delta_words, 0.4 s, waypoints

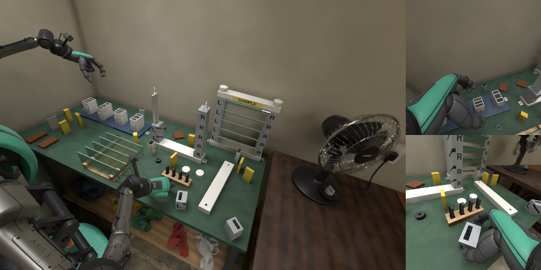R -114 689 501, -14 89 44, 95 0 30, 57, tips 15 11 124, 23 83 125, 6 83 125, -10 40 66, -22 39 59. L -478 403 904, 42 89 -15, -34 0 -94, 65, tips 15 -6 124, 24 -86 125, 6 -87 125, -10 -41 66, -22 -39 59. Base. Camera 721, 6 62 78, 99 -10 0

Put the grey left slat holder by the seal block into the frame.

R right 0 close 22t501509500i500491500m500491500r500500500l500500500 L right 0 open 1t500500500i500499500m500499500r500500500l501500500 B500500500
